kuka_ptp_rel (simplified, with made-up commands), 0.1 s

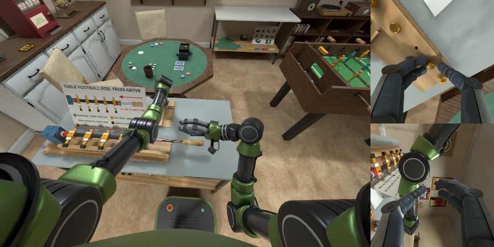R joints -5 0 144 56 -108 -50, 381 29 1118, 7 99 9, -19 -7 98, 19, tips 0 -19 145, 12 18 146, -12 18 147. L joints -5 49 43 -32 -67 -124, 781 213 819, 0 0 -100, 71 70 0, 19, tips 0 19 145, 12 -17 146, -12 -17 147. Torso joints 548. Base. Camera 106 5 1543, 57 4 -82, 6 -100 0

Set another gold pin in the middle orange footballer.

R: GRIP(19.8)
L: GRIP(9.8)
L: SET_middle({middle_x 0.0, middle_y 1.0, middle_z 0.0})
